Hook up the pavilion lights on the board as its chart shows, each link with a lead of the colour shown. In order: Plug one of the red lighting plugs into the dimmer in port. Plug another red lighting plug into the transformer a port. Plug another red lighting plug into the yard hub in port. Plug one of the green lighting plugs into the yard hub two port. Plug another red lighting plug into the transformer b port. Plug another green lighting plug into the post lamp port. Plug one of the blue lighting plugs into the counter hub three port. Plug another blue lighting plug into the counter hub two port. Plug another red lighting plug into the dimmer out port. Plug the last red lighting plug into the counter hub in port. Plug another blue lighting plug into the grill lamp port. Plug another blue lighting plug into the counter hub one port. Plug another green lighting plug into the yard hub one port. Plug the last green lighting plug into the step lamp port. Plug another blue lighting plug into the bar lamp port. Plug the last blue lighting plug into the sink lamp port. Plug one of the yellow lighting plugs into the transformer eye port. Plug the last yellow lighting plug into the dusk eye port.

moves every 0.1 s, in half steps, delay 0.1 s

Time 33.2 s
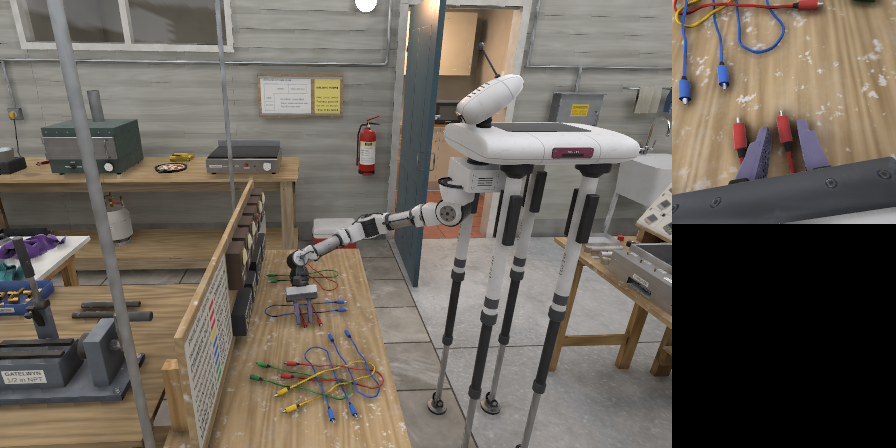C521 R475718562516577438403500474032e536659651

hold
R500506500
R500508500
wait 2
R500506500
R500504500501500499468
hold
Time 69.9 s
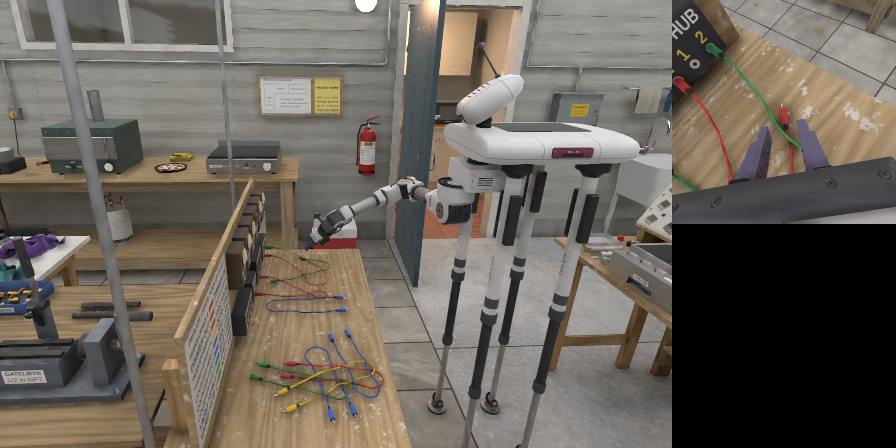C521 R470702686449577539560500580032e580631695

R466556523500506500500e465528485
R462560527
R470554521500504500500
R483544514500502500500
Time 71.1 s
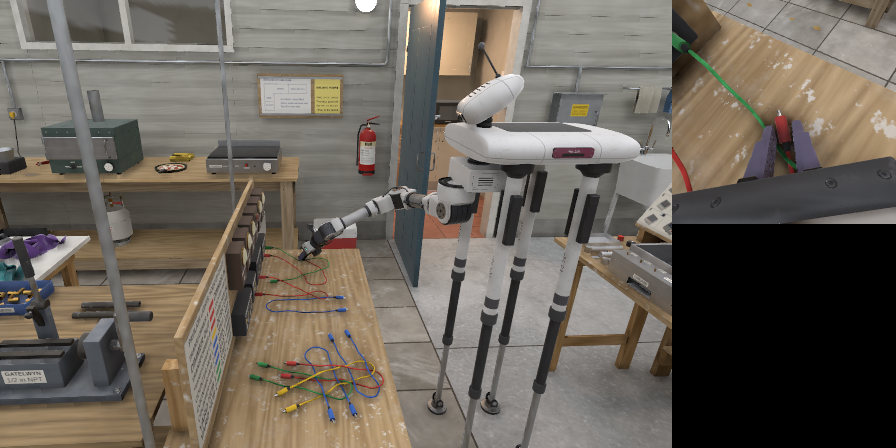C521 R462717691449576540563501578014e572641691

hold
hold
hold
R501482501
R499450499501498496500
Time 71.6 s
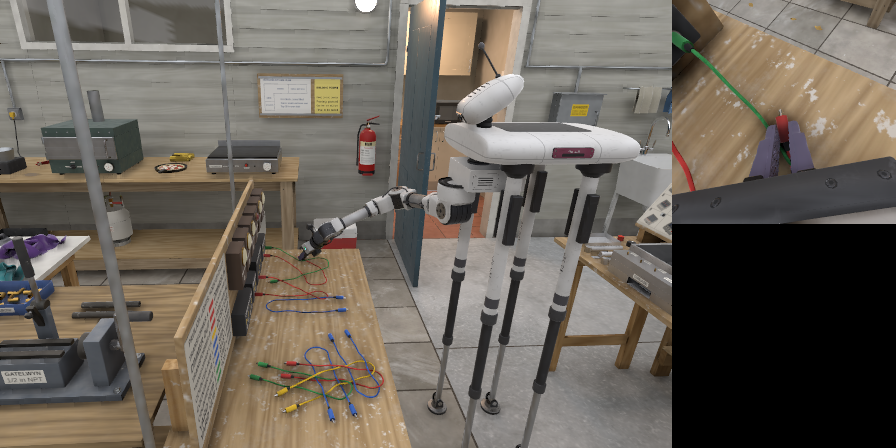C521 R462717691449576540563501578013e572640691

R487418482500490497500
R479404459500480500500
R467410439500472500500e489440500
R457428424500464500500
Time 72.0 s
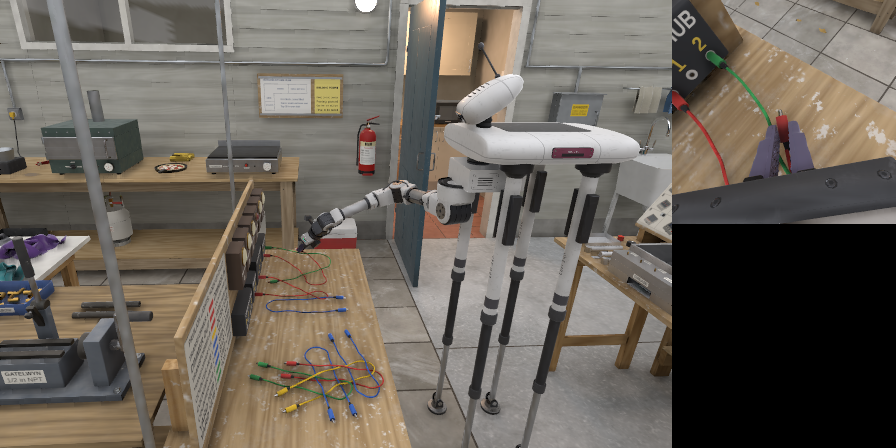C521 R459700685447577536555500583013e572629692

R447458408500458500500
R443484398499452501500
R440498395500450503500
R439504397500450503500
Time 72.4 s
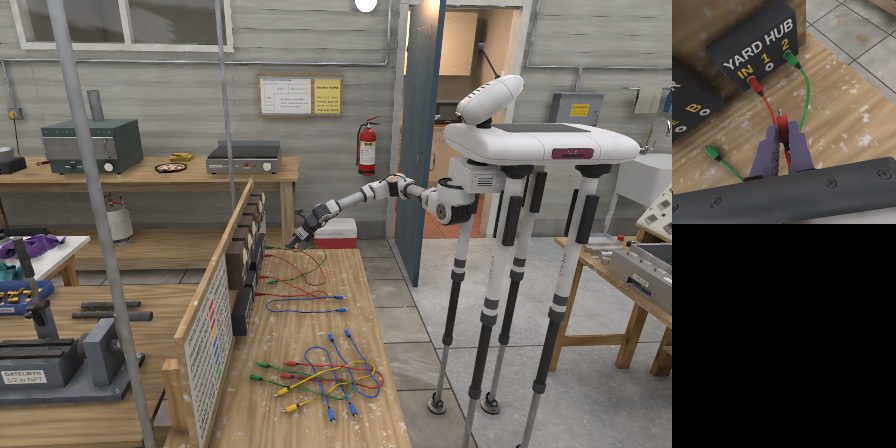C521 R449693666439577518527500596013e564626688

R435520410500458500500e439510462
R433540428500468500500e435518455
R445548451500478500500e449528461
R463544469499486501500e465530470
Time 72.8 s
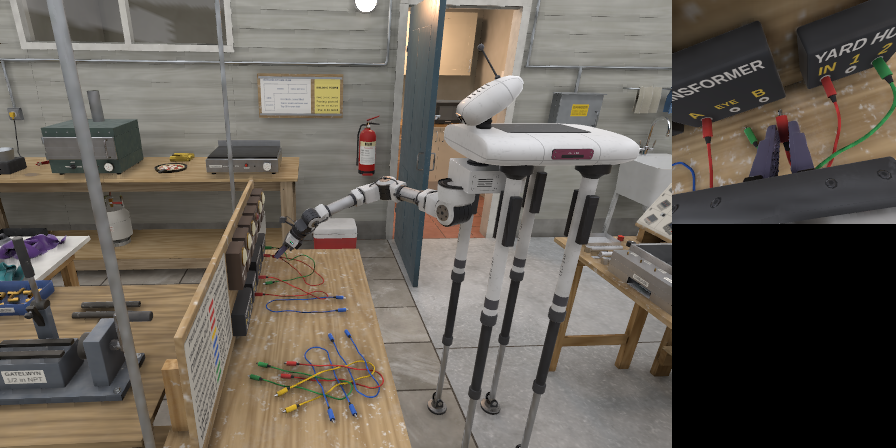C521 R435699649436577500500500600013e552629680

R482528487499492501500
hold
R500502500
hold
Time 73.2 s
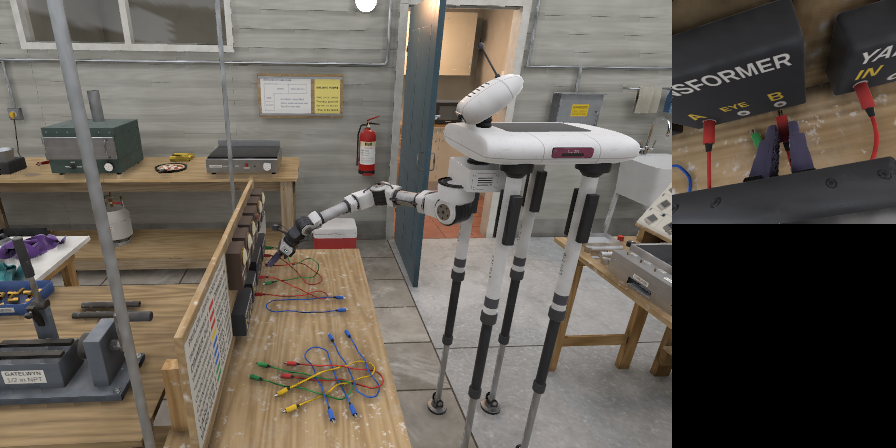C521 R432703646436577496494500600013e550632678

hold
hold
hold
hold
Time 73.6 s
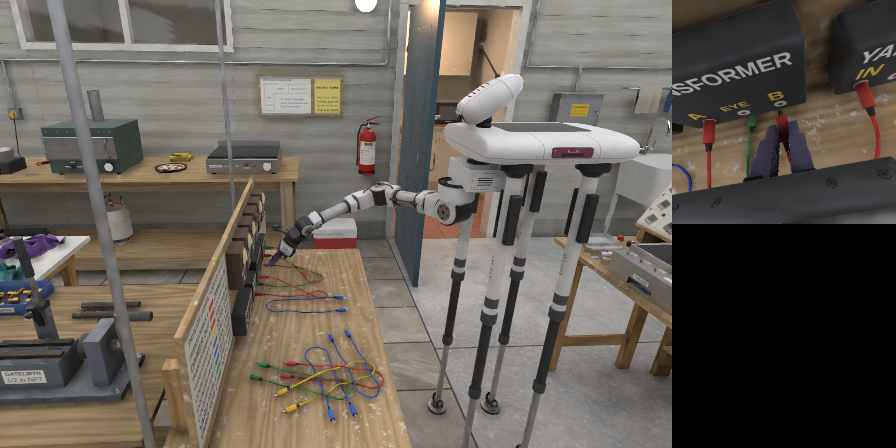C521 R432703646436577496495500600013e550632678

hold
hold
R490500501
R480502500
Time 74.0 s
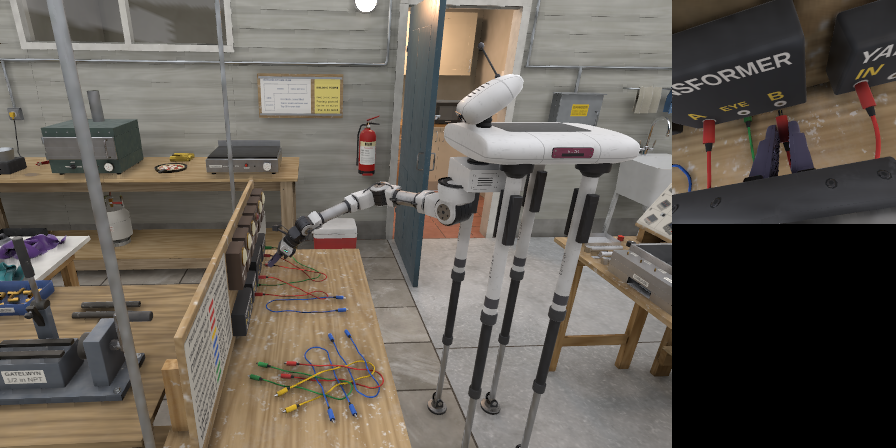C521 R432703646436577496495500600013e549632678

R476502499
R479502499
R483498500
hold
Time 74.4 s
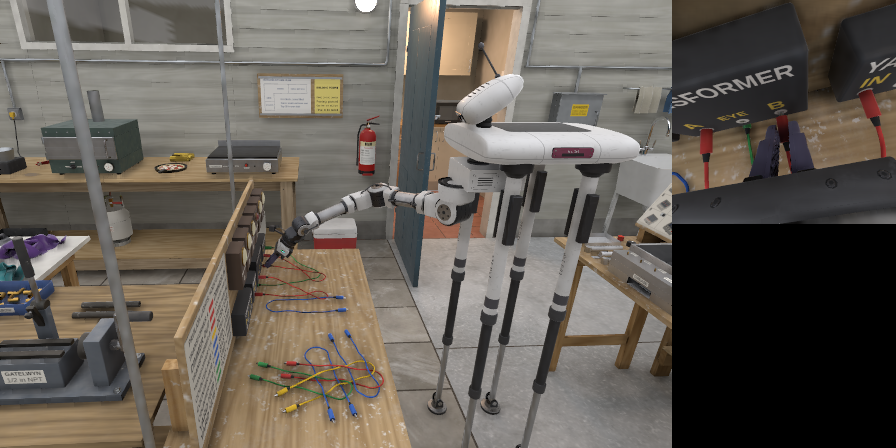C521 R428704646437578496495500600013e547633675

R489498500501500504500
hold
hold
R480498500
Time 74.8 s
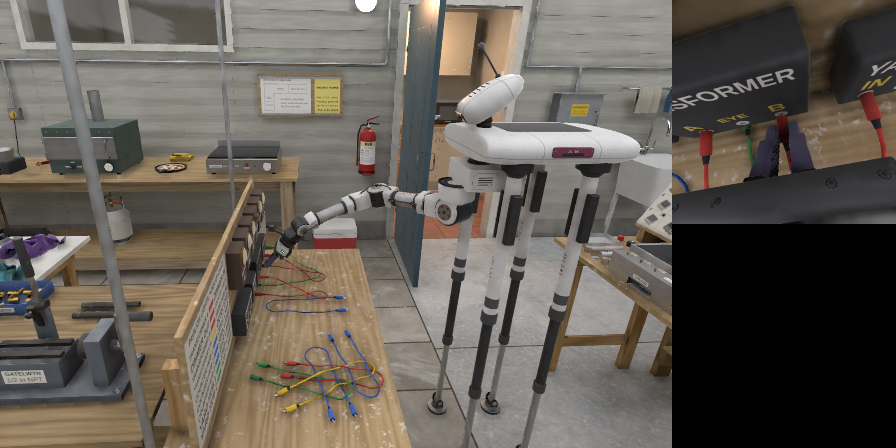C521 R428704646437578497495500600013e546633675

R470500499
hold
R482500499
hold
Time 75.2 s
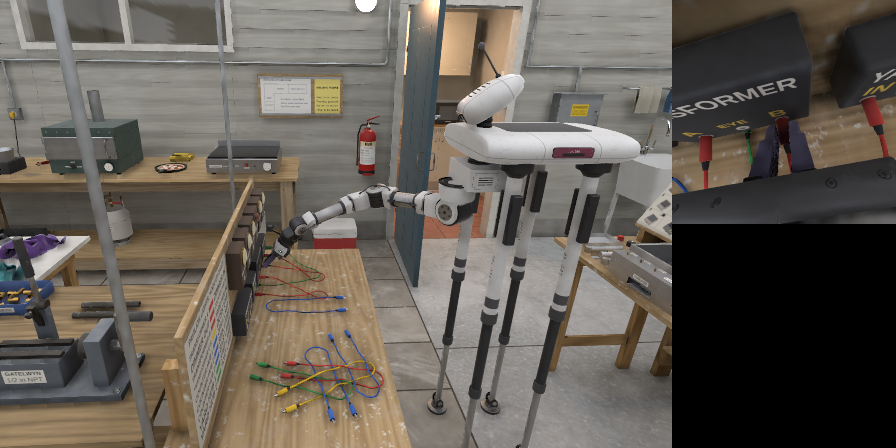C521 R426704646438578497495500600013e545633673

hold
R494498500
R503496500
R506496500
hold
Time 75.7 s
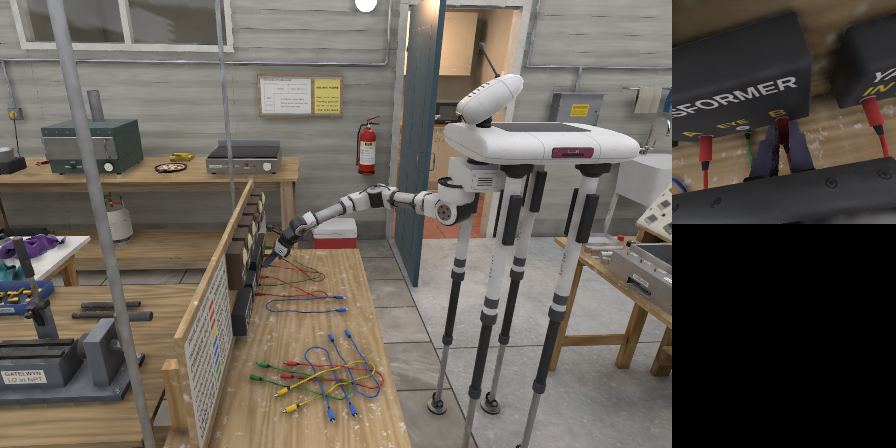C521 R426704646436577497495500600013e546633674

hold
R501498499500500500519
R499500499
hold
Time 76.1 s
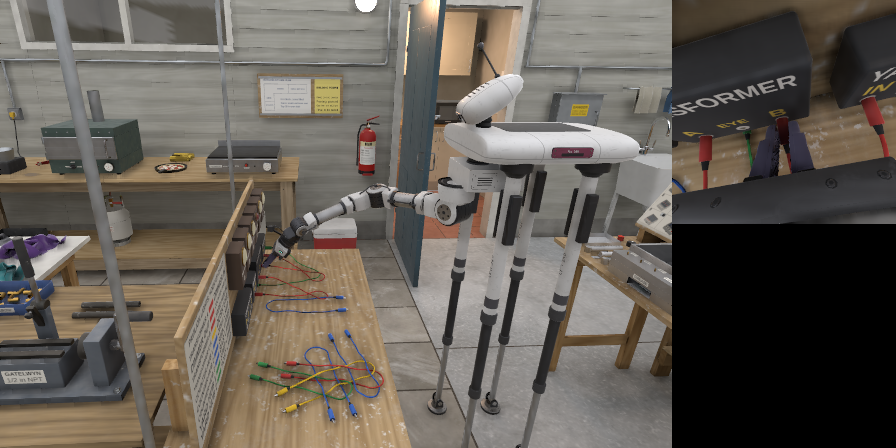C521 R426704646436577497495499600020e546633674

R500496500
R516474499499500499500
R535452496500498494500
R561446479501494479500
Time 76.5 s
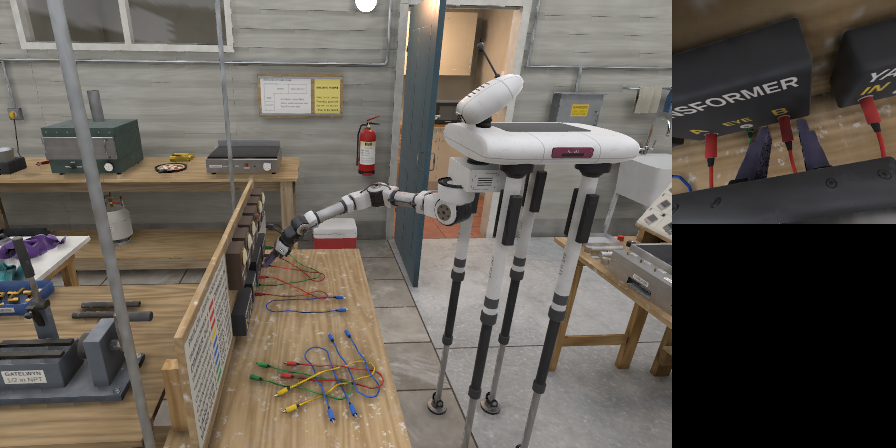C521 R430699646437578497494500600032e548630677

R581462459503490463500
R588504449504490456500
R582544452504490456500
R565562463504490465500
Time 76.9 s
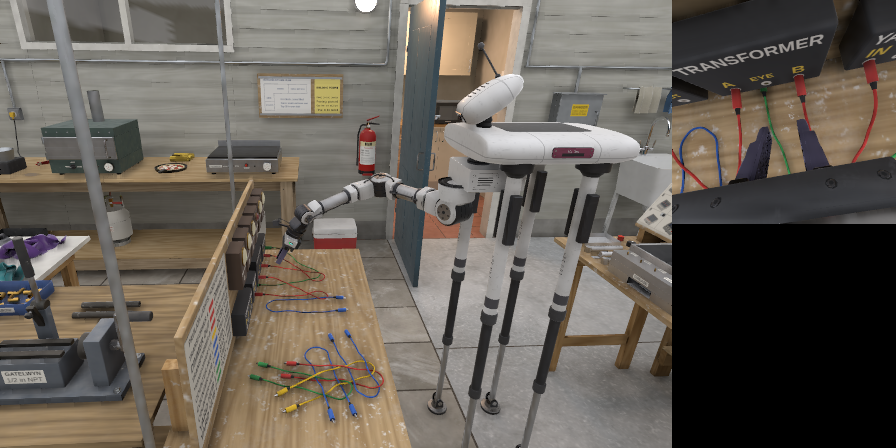C521 R446698637460591495488500599032e548622677

R544556476503492475500
R524534487
hold
hold
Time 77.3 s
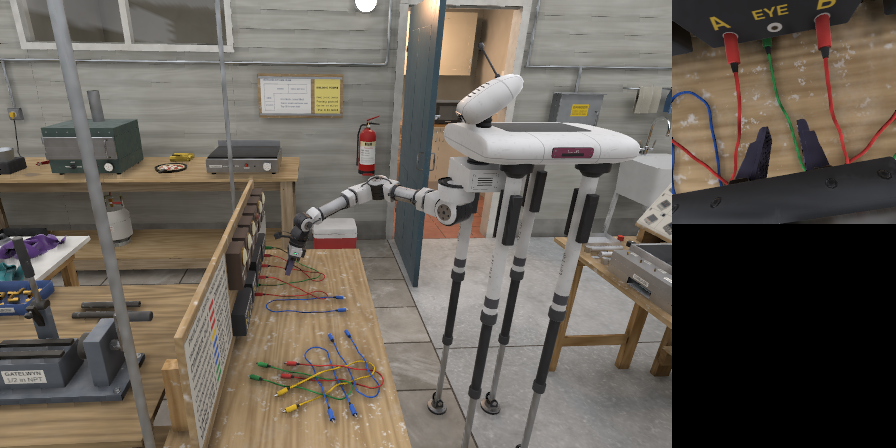C521 R452706634470595495485500599032e546624675

hold
R489516497500486500485
R477532497500470500500
R470544496500460500500
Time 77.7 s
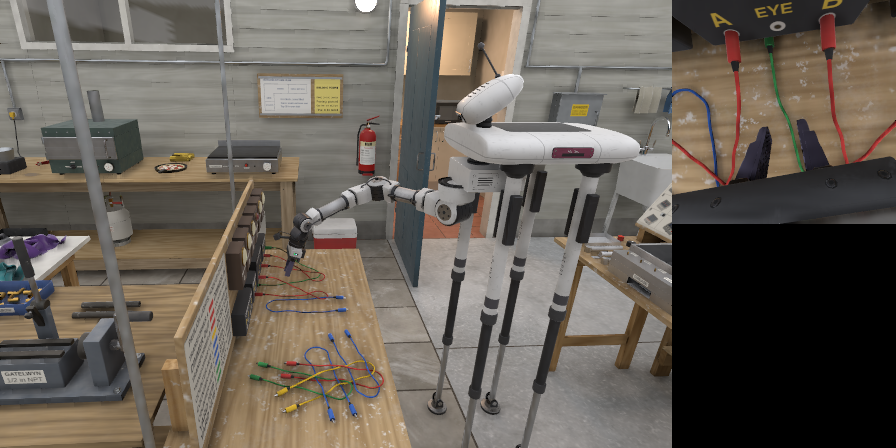C521 R450709633471596492475500597032e545627674

R469548494501460501500
R479544496501474501500
R492538497
R499522501500498500500
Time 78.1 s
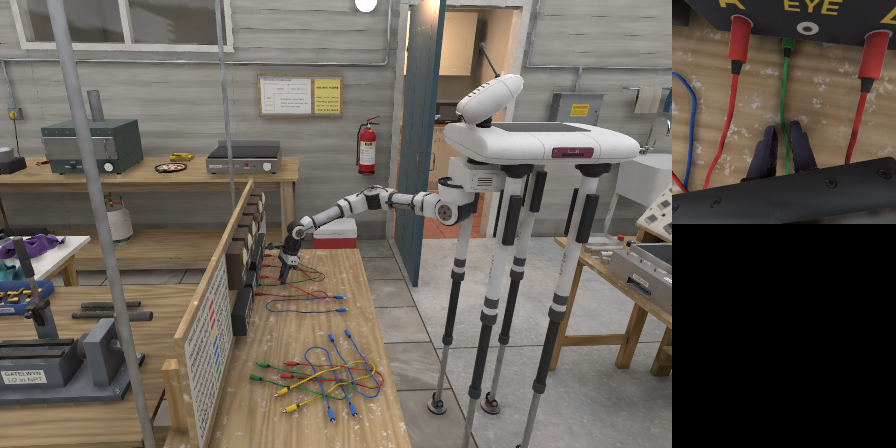C521 R446718633474596487457500590017e542635670

R500508500500500500483
R500504500500500500500
hold
hold
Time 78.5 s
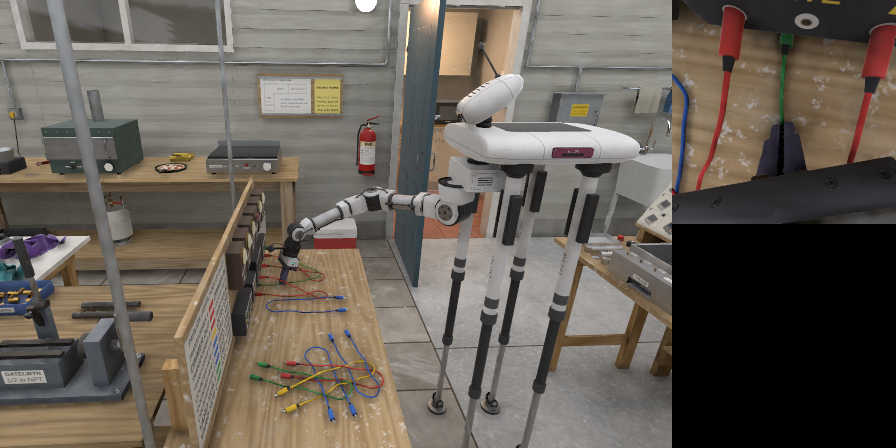C521 R446719633473596487456500590003e542635669

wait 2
R523490497
R545478497
R568474503
R583484504
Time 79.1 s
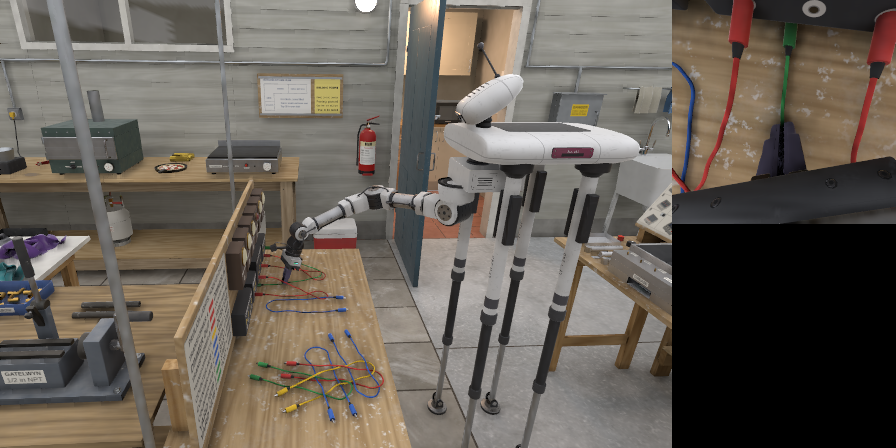C521 R451716633473595487456500590003e547631676

R592500504
R591512503
R578516501
R558514501499500499529
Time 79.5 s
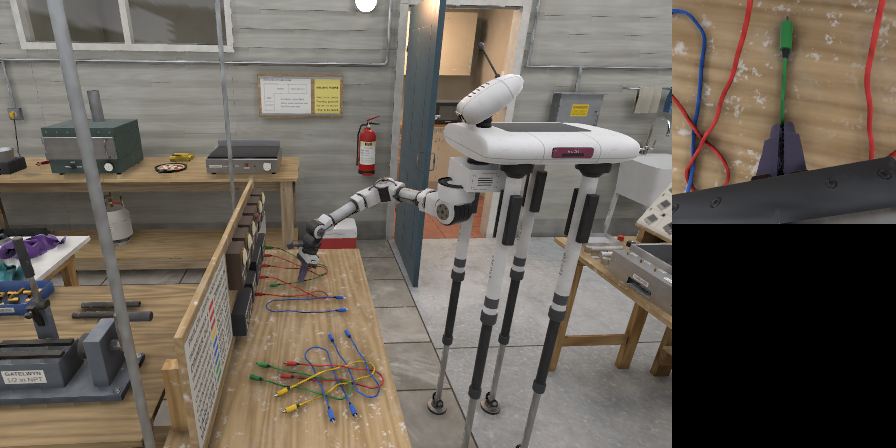C521 R470716633473595487457500590003e559628685

R533510501
hold
hold
hold
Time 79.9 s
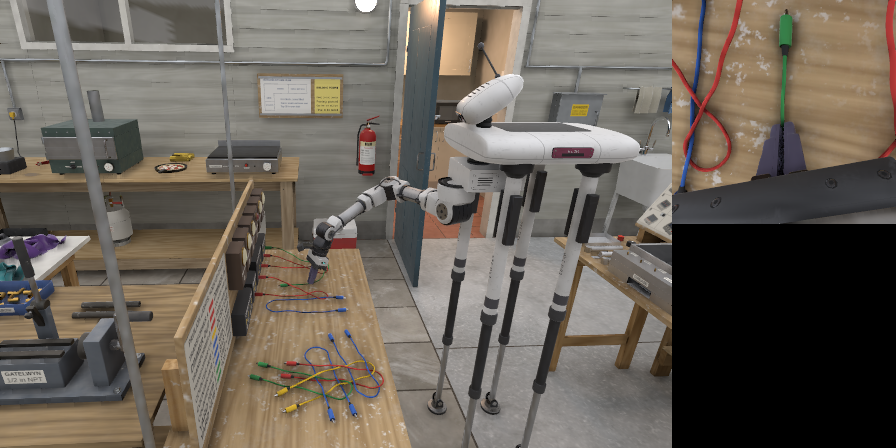C521 R476718634473595487457500590016e561628687

hold
hold
hold
hold
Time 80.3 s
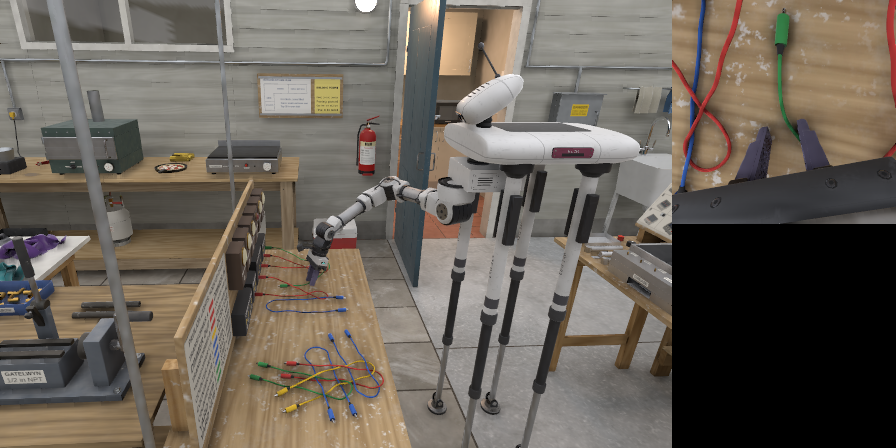C521 R476718634474596487457501590032e561628687

R500472500501500501500
R494440500499502504500
R475414500493514516500
R455410500487524530500
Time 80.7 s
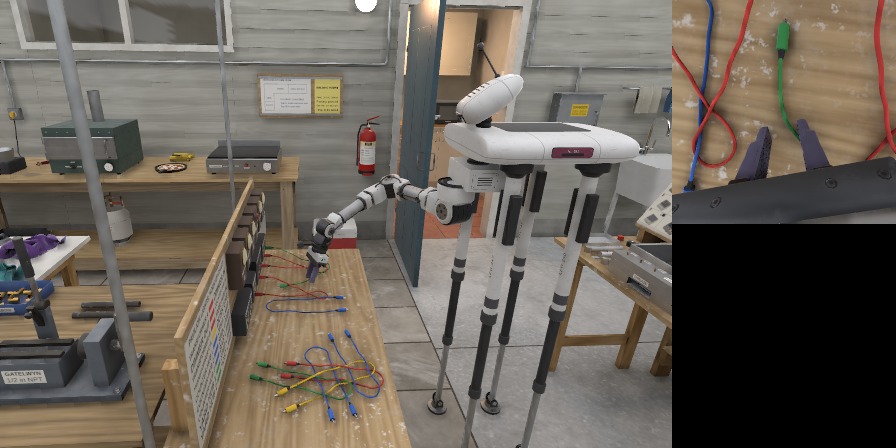C521 R475710634471595486458500591032e563623688

R443440500487530538500
R442482502487532541500
R449520500490528535500
R463536500493520527500
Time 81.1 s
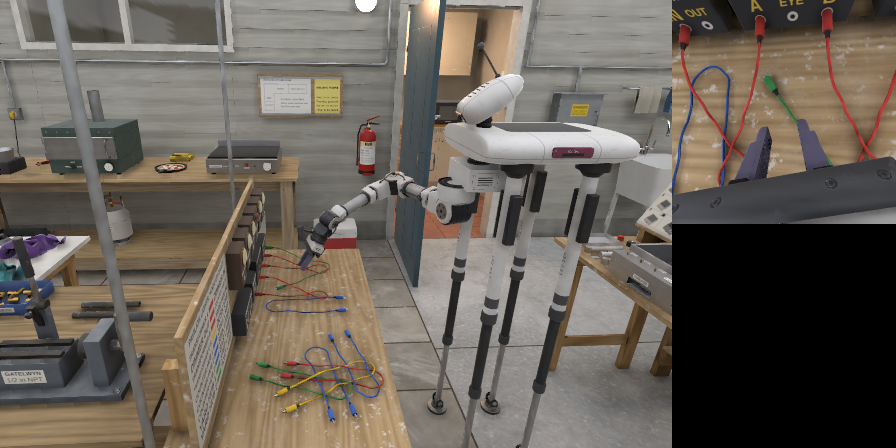C521 R463700634444582488478500598032e567629690

R480530500497510514500
hold
hold
hold
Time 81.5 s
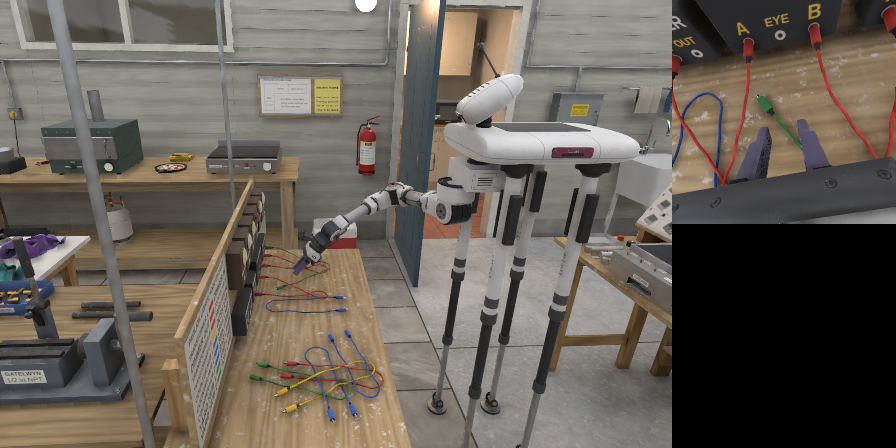C521 R459705634437577490485500599032e567635689

hold
R489508492500488500500
R475516483500474500500
R462524473500462500500
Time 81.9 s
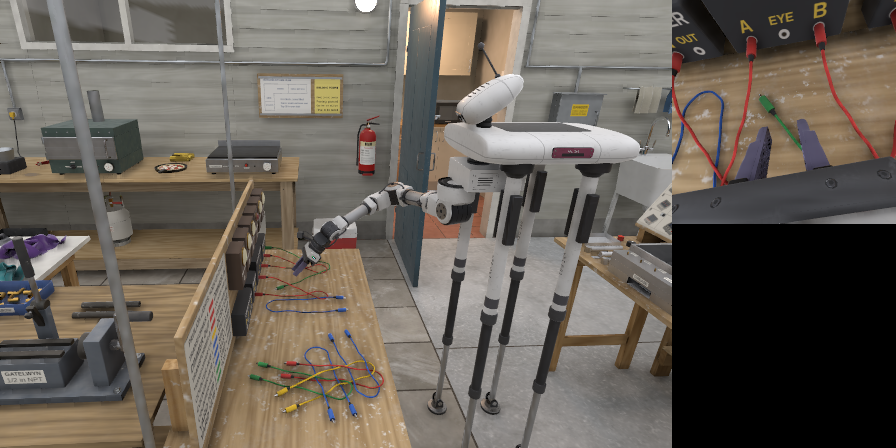C521 R457707632438577485476500597032e565634688

R455526469500454500500
R452526469501452501500
R452526475500456503500
R465534479500468503500
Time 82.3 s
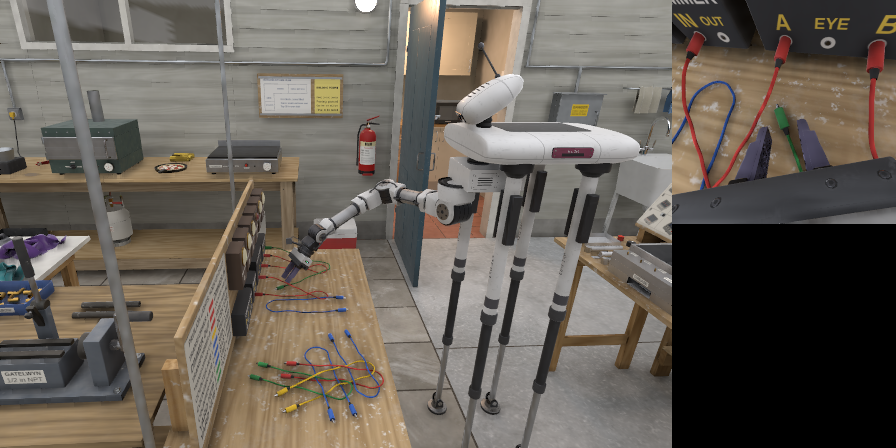C521 R448712626446577466446500584032e554633681

R479536484500482503500
R491528492500492500500
R497518497500498500468
R500508500
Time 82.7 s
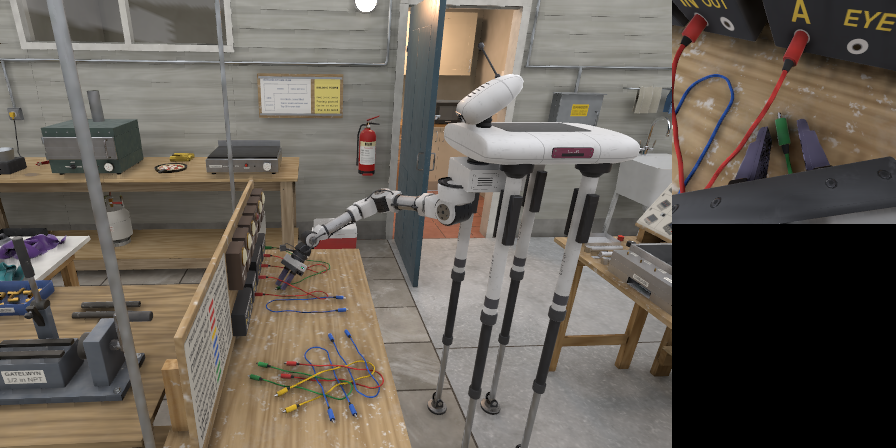C521 R445718623449577461439500579032e552640678

hold
hold
hold
hold
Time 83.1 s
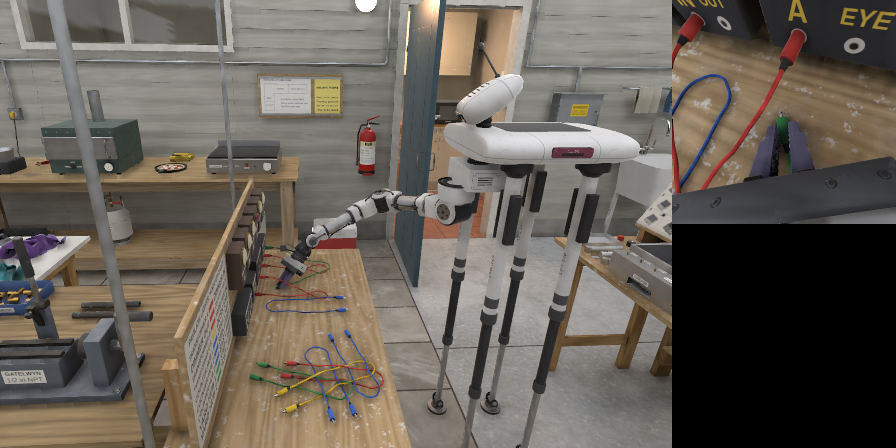C521 R445718624448576461440500580013e552640679

hold
hold
R518490510
R531474520
R527444524500502500500
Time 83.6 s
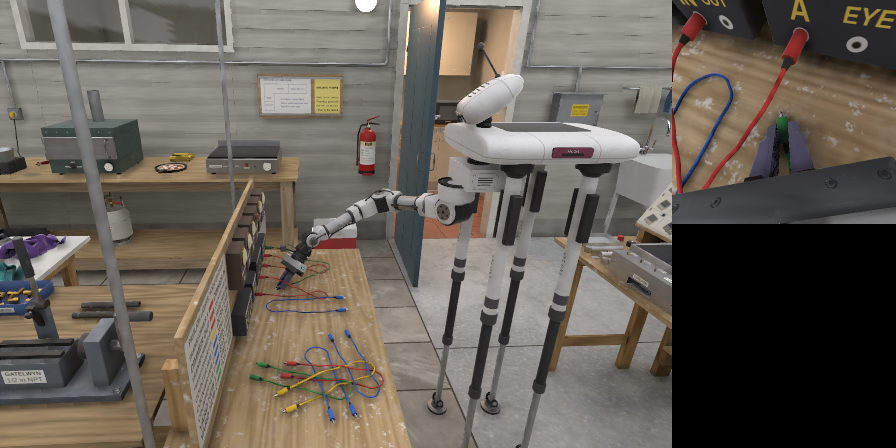C521 R447717625449577461440500580013e555638681

R514424520500504500500
R500410528500512500500
R492408540499520499500
R486410551499526499500
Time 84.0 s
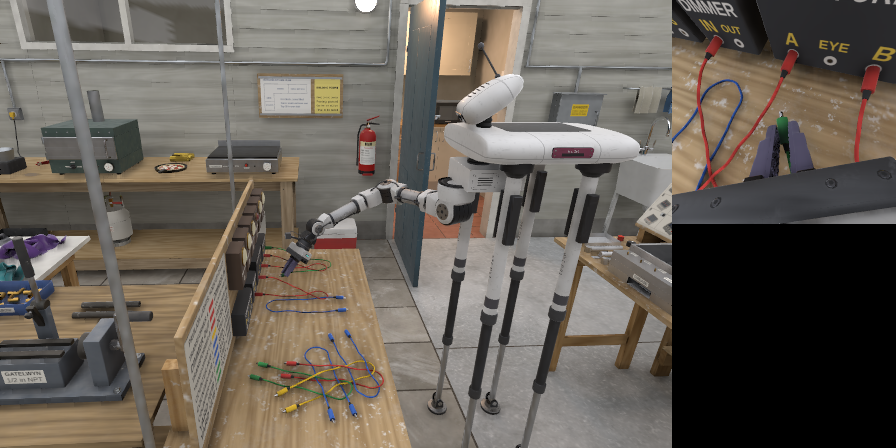C521 R449701631446576464445500583013e559626685

R482414558500530500500
R483416562500532500500
R482418564500532500500
R479420564500534500500
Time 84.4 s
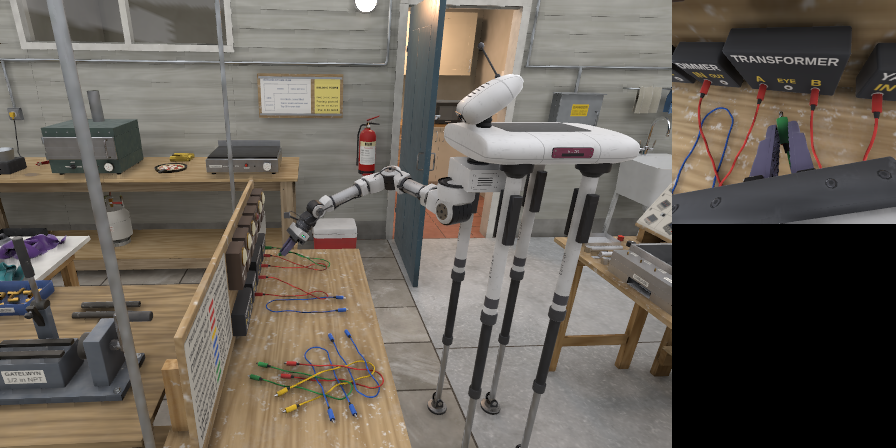C521 R446683643440576477464500593013e562612686

R472420562500534500500
R458428557500530500500
R446438548500526500500
R448454535500520500500
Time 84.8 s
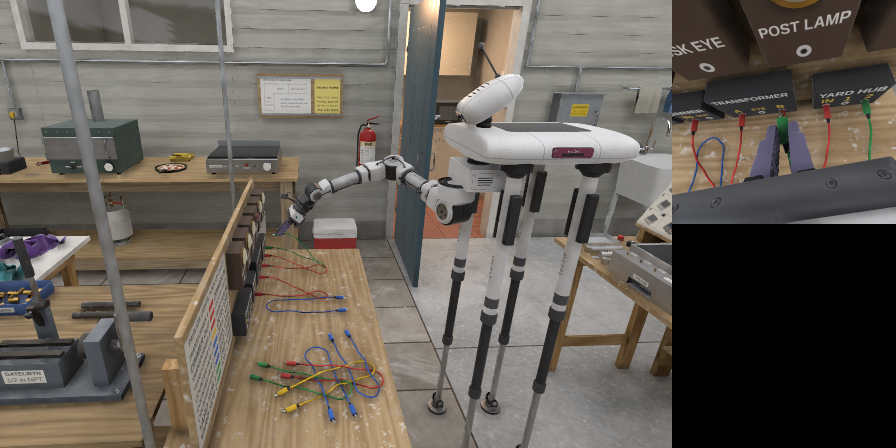C521 R439667655436576491486500599013e560603683

R459466527500514500500
R477480514500508500500
hold
hold
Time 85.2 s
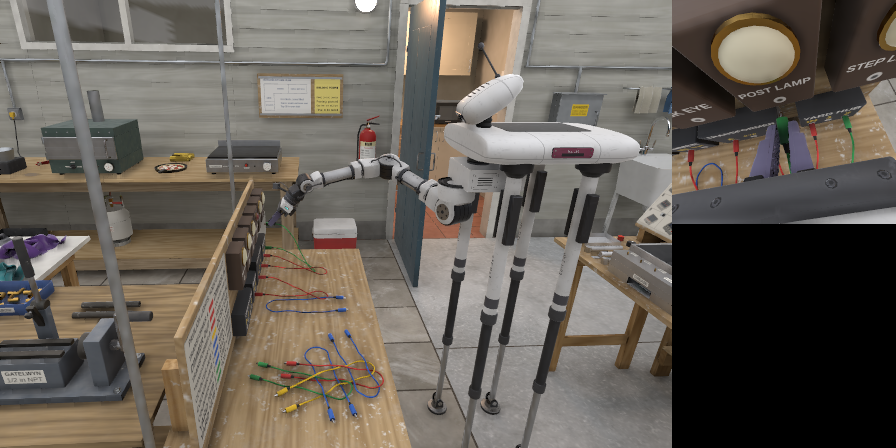C521 R431661660436577496495500600013e556602680

hold
hold
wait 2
R490502501
R482502501
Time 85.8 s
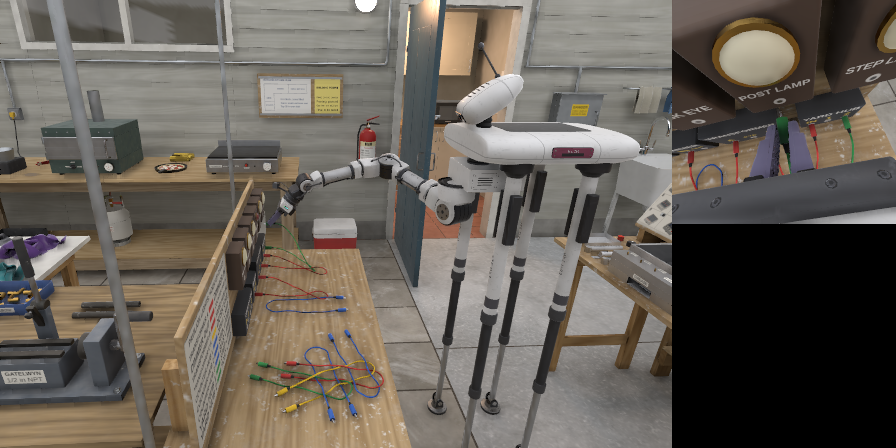C521 R431661660436577496495500600013e555602680

R480502500
R482502499
R483502500
R480502500
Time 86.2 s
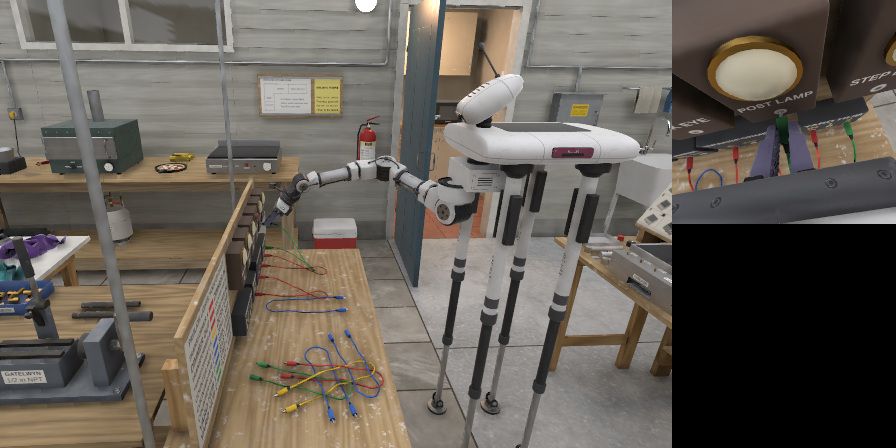C521 R427662660436577496495500600013e552604678

R476504499
R472504500
hold
hold
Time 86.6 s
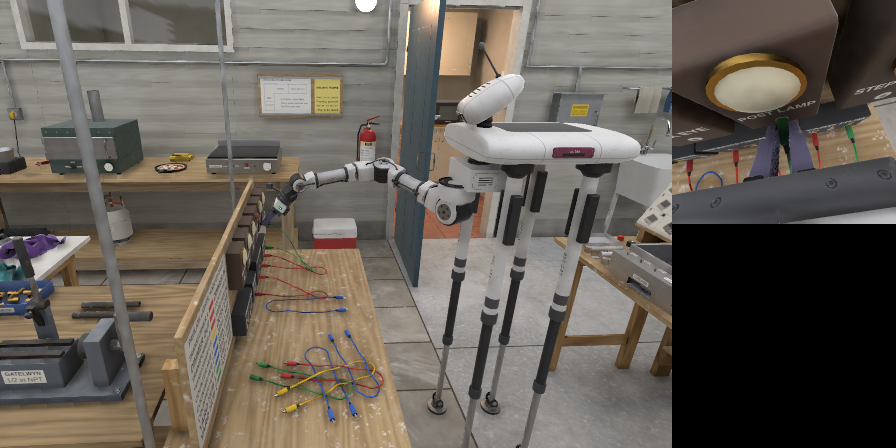C521 R425662660437578496494501600013e550606676

R484504501501502504500
R486504500
R496502501
R504500501
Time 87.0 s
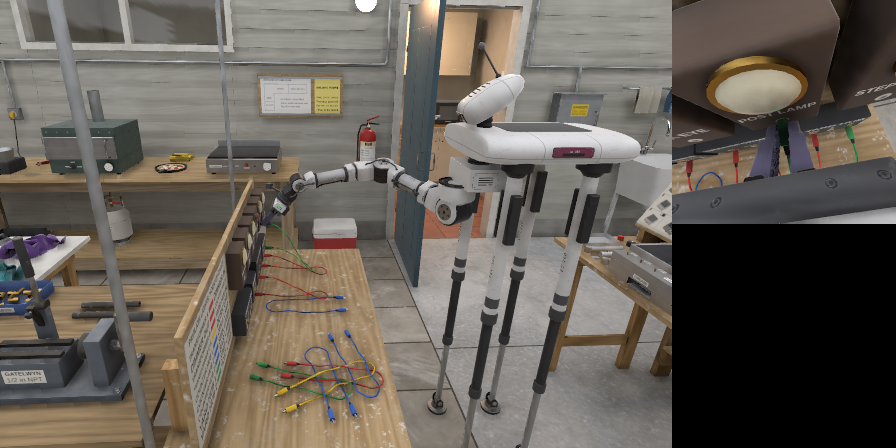C521 R425662660437577496495500600013e550606676

hold
R506500500
hold
hold
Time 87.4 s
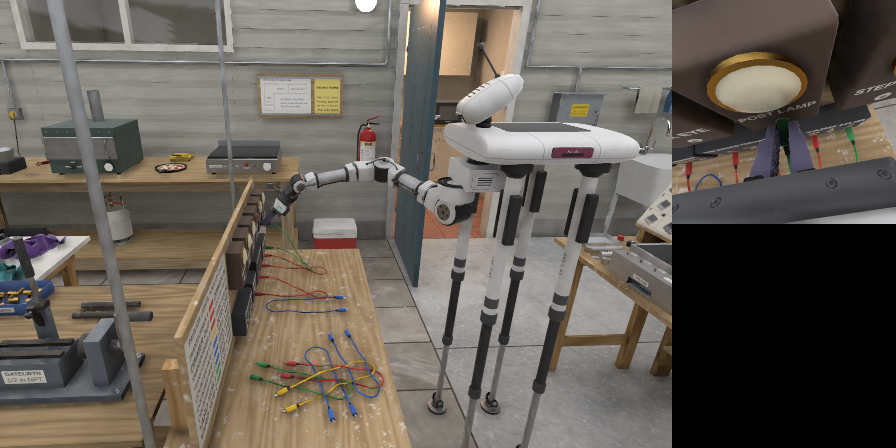C521 R425662660435576497495500600013e551605677

R501500501500500497520
R497502500
hold
R500498500500500500500
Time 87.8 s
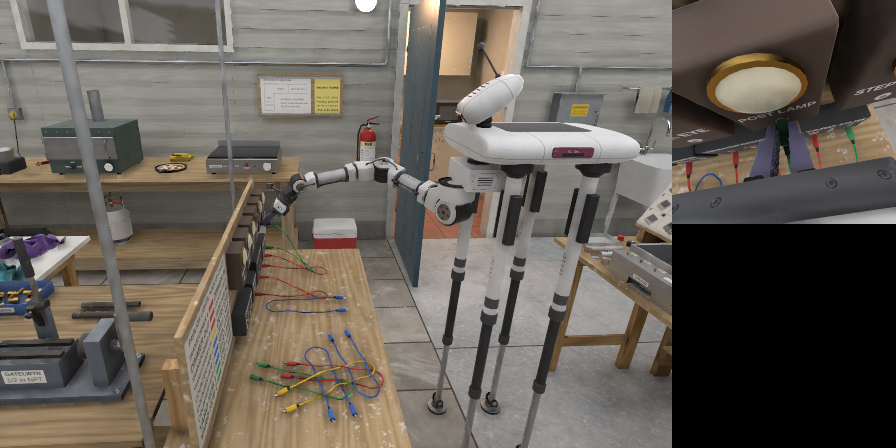C521 R425662660436577497495500600018e550605676

R518480499
R541460496
R574464486
R598484473500498500500e576456537
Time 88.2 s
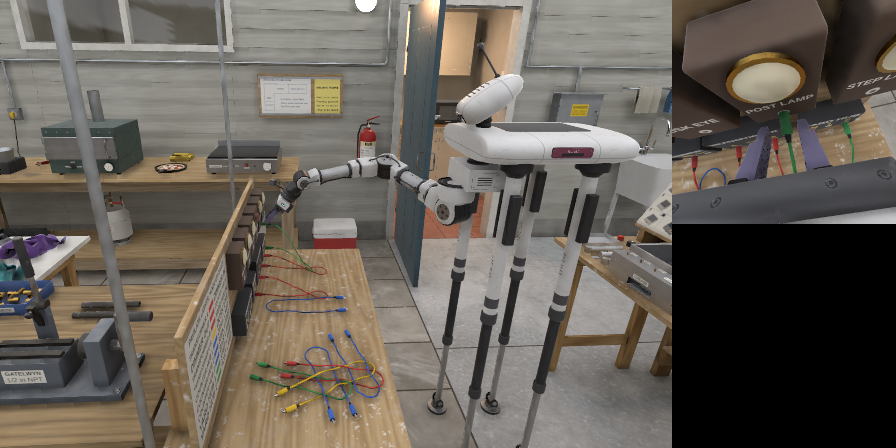C521 R433656659436576497495500600033e557599680

R609498467500494500500e585474542
R610502463499488499500e584502546
R603510456499474499500e578532549
R593522452501458499500e571546545
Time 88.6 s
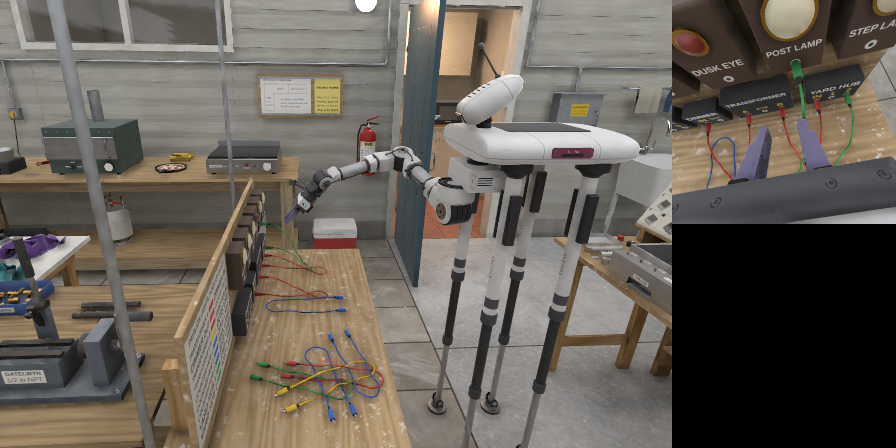C521 R455656651436576491486500599033e574598689

R573530449500446500500
R555532445500440500500
R539534443500438500500
R531534443500436500500
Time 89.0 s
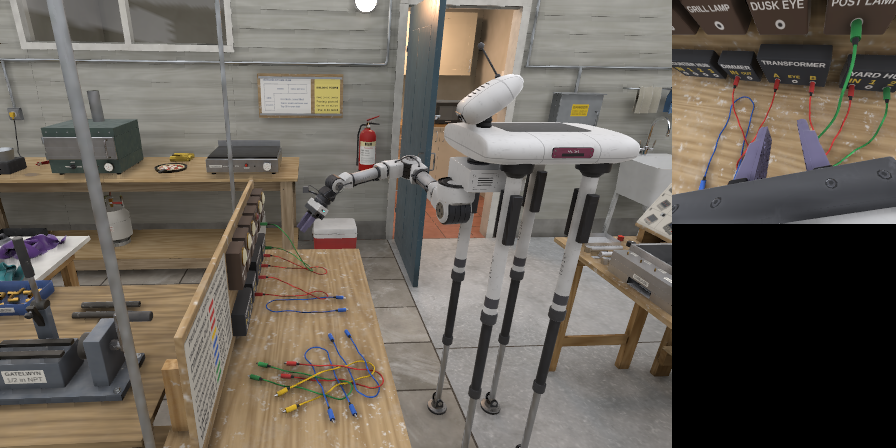C521 R468663640445577467448499586033e582610695

R524534445500436500500
R523534446500438500500
R523534446500438500500
R524534448500438500500
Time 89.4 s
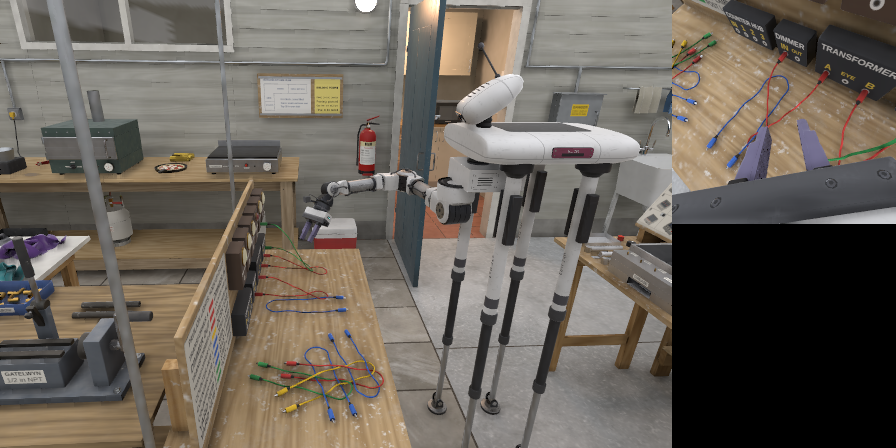C521 R473670629465577446416500554033e576625694

R525534449500438500500
R525534449501438501500
R524534450501438501500
R525534452500438500500
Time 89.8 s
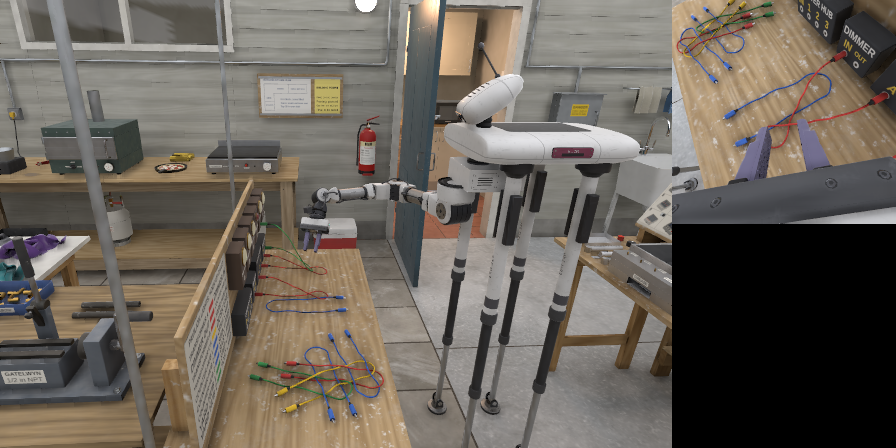C521 R478677618492577436401500513033e566634689

R525534452500438500500
R524534453501438501500
R525534455503438500500
R527534456503438500500
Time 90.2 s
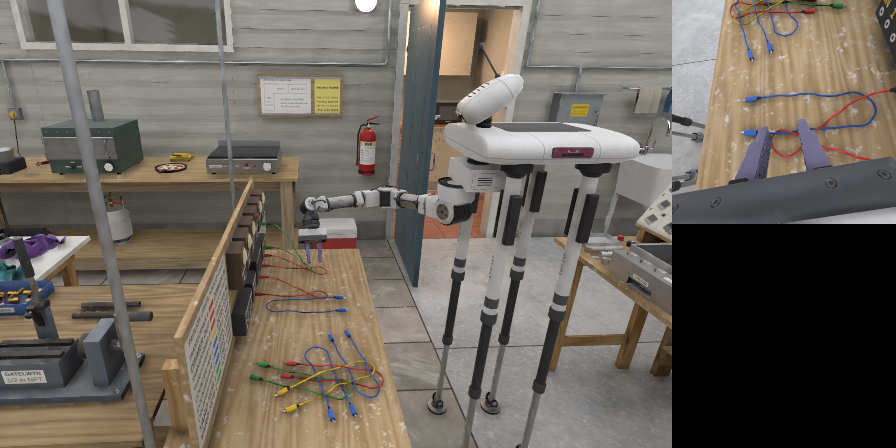C521 R483683609520577439405500468033e554638680

R525536458500438500500e439498448
R523536458500438500500e440496444
R524534459501438501500e443500441
R524532459501438501500e443504435
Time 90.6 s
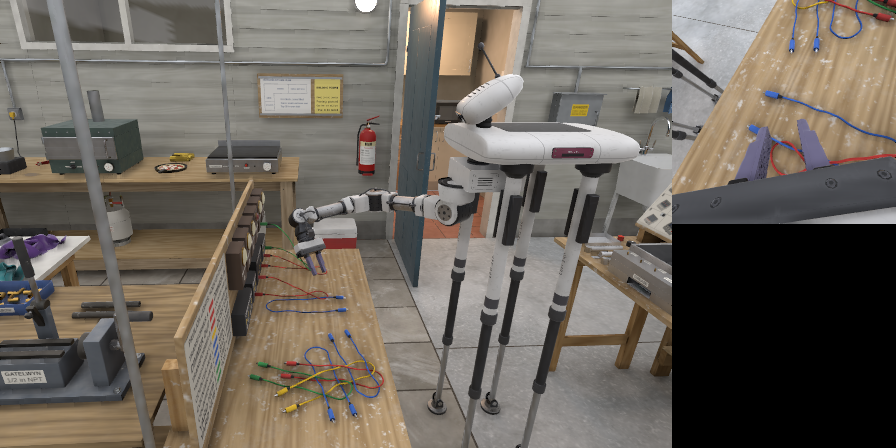C521 R488690600545576454428500430033e541638669

R523534460501438501500e446502432
R520534460501438501500
R520534460501438501500
R521534462500438500500e459496428
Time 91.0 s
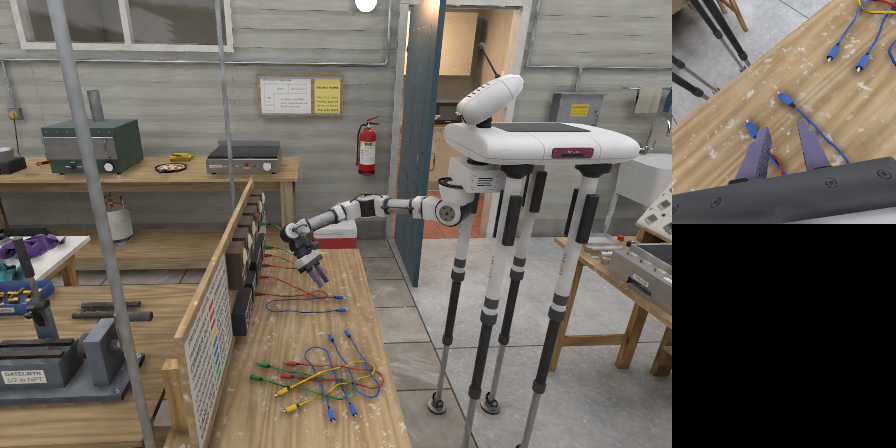C521 R493697592560577478465500406033e531639654

R520534463500440500500e459486425
R515532465501442501500e463478427
R513526470501450501500e472484435
R508520477501462501500
